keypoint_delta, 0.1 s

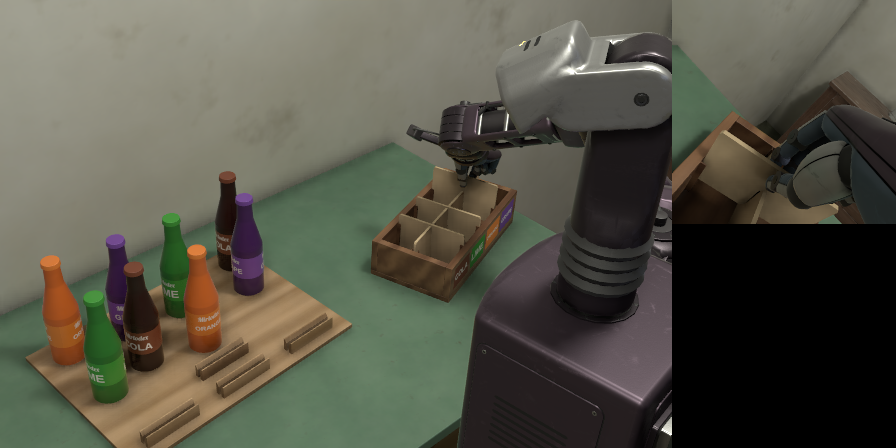R 229 812 1282, -4 99 16, 54 -11 83, 0, tips 13 36 104, 20 45 105, 6 46 105, -8 32 50, -17 33 47. Base. Camera 915, 1 58 82, 100 -1 0

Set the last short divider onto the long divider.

R500502501501501499501501499t500501500i500500501m500499500r500500500l500500501 B500500500
